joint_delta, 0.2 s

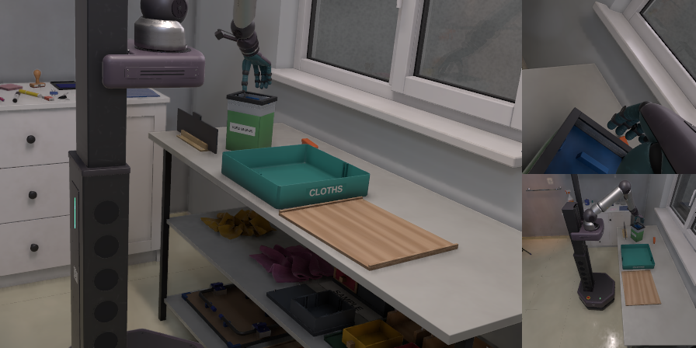R joints -23 59 27 89 77 -20 -89, 515 409 224, 0 0 -100, 81 58 0, 83, tips 15 -2 124, 21 96 125, 4 96 125, -13 96 122, -27 95 107. Torso joints 881. Base. Camera -488 -1629 660, 44 84 -31, 90 -44 7

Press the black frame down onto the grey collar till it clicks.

R499526499492450497543501t500500500i501500500m500500500r500500500l499503499 B500500500
